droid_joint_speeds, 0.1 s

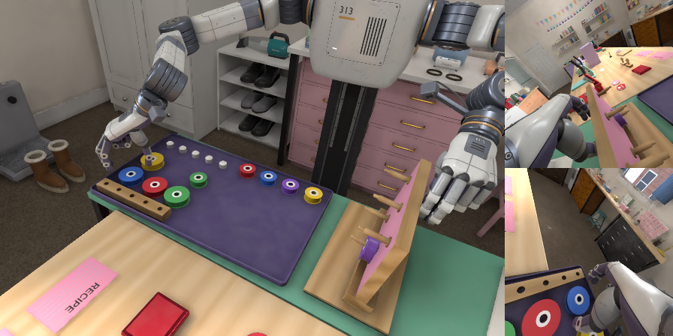R joints 63 51 -67 88 36 -89 87, 631 -390 57, 1 0 -100, 60 -80 1, 72, tips 15 3 124, 24 90 125, 6 90 125, -10 40 66, -21 39 59. L joints 110 63 -119 119 40 -43 81, 587 237 162, 28 -16 -95, -96 4 -29, 46, tips 15 -16 124, 24 -77 125, 7 -77 125, -10 -40 66, -21 -39 59. Torso joints 645. Base. Camera 1086 122 535, -73 -31 -60, -43 90 6

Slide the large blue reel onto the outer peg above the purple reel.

[-0.11, -0.04, -0.02, -0.09, -0.08, 0.13, 0.04, 0.28, 0.000, 0.000, 0.000, -0.010, 0.013, 0.000, 0.000, 0.000, 0.000, 0.000, 0.000, 0.000, 0.000, 0.000, 0.000, 0.00, 0.00, 0.00, 0.00, 0.00, 0.00, 0.00, 0.52, 0.000, 0.000, 0.000, 0.000, 0.000, 0.000, 0.000, 0.000, 0.000, 0.000, 0.000, 0.000, 0.000, 0.000, 0.000, 0.000, 0.000, 0.000, 0.00]
